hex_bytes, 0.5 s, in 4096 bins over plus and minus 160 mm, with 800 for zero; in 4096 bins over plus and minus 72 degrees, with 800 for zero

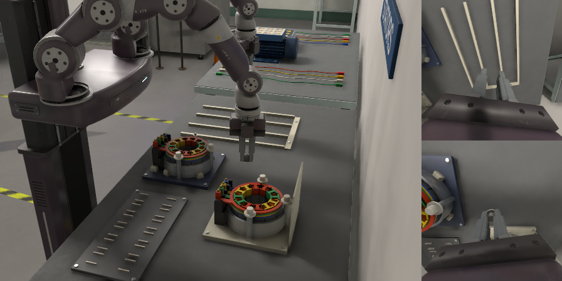R 97 611 1094, 1 100 1, 100 -1 -10, 14. L 113 497 1466, 0 100 0, 62 0 79, 25. Base. Camera 687, 0 46 89, 100 1 0

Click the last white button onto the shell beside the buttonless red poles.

AB44E36948067FD3A5FFF800800800800800800BCF800800800
